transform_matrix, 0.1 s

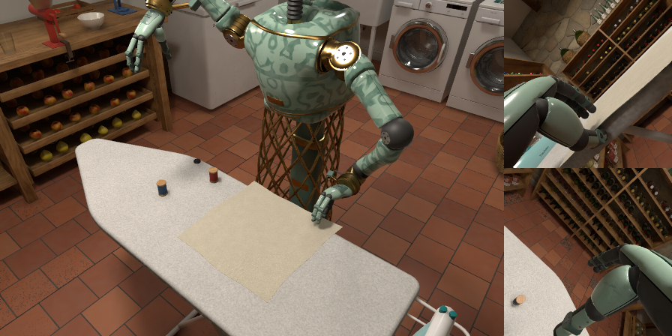R 431 -145 1257, 0 0 -100, 100 0 0, 81, tips 13 -10 103, 18 89 104, 3 90 105. L 287 276 888, 69 0 -72, -72 0 -69, 27, tips 13 -20 104, 17 -59 105, 3 -60 105. Camera 958 620 1618, -60 -52 -61, -65 76 0
right matrix: 0.001 1.000 -0.002 0.431 1.000 -0.001 -0.002 -0.145 -0.002 -0.002 -1.000 1.257; gripper: 0.081; thumb: 0.013 -0.010 0.103; index: 0.018 0.089 0.104; middle: 0.003 0.090 0.105
left matrix: 0.000 -0.720 0.694 0.287 -1.000 -0.002 -0.003 0.276 0.004 -0.694 -0.720 0.888; gripper: 0.027; thumb: 0.013 -0.020 0.104; index: 0.017 -0.059 0.105; middle: 0.003 -0.060 0.105

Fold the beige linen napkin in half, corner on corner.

right matrix: 0.000 1.000 -0.002 0.431 1.000 0.000 0.000 -0.145 -0.001 -0.002 -1.000 1.256
left matrix: -0.001 -0.720 0.694 0.285 -1.000 -0.001 -0.003 0.276 0.003 -0.694 -0.720 0.892; gripper: 0.020; thumb: 0.013 -0.023 0.104; index: 0.017 -0.055 0.105; middle: 0.003 -0.056 0.105
